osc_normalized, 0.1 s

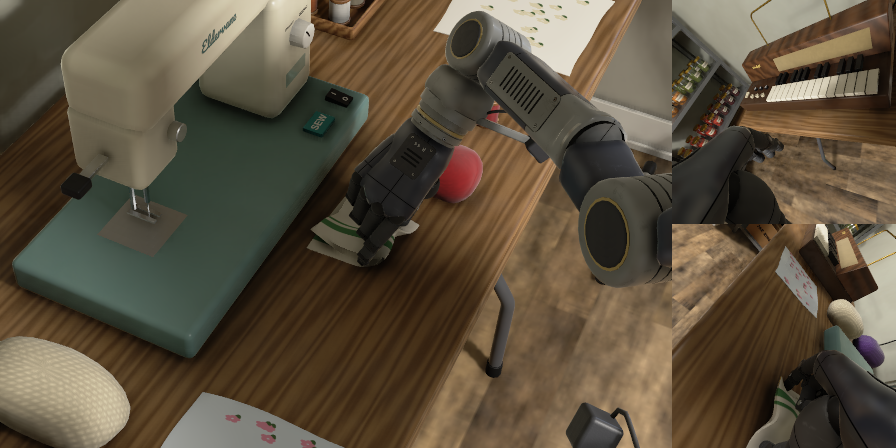R 243 -670 778, 14 -20 -97, 82 58 1, 41, tips 15 9 124, 15 84 125, 6 44 74, -10 40 66, -21 39 59. L 420 -83 983, 0 0 -100, -100 0 0, 96, tips 15 12 123, 21 -106 124, 4 -106 125, -13 -107 122, -28 -104 102. Camera 606 113 1680, -25 -65 -72, -94 33 3

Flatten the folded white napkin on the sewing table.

[0.002, 0.004, -0.006, 0.000, 0.000, 0.000, 0.07, -0.003, -0.023, 0.001, 0.000, 0.018, 0.000, 0.000, 0.000, 0.000, 0.000, 0.000, 0.000, 0.000, 0.000, 0.000, 0.000, 0.000, 0.000, 0.000, 0.000, 0.000, -1.00, 0.000, 0.000, 0.000, 0.000, 0.000, 0.000, 0.000, 0.000, 0.000, 0.000, 0.000, 0.000, 0.000, 0.000, 0.000]
